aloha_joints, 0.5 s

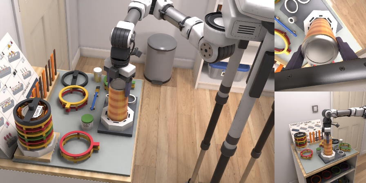R joints 48 95 -83 131 -82 92 -157, 582 112 197, 0 0 -100, -87 49 0, 72. Torso joints 668. Base. Camera 470 1077 1005, 3 -77 -64, -99 -11 8
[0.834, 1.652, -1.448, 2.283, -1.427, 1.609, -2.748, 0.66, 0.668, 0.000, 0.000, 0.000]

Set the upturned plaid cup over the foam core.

[0.834, 1.638, -1.479, 2.287, -1.458, 1.594, -2.746, 0.57, 0.668, 0.000, 0.000, 0.000]
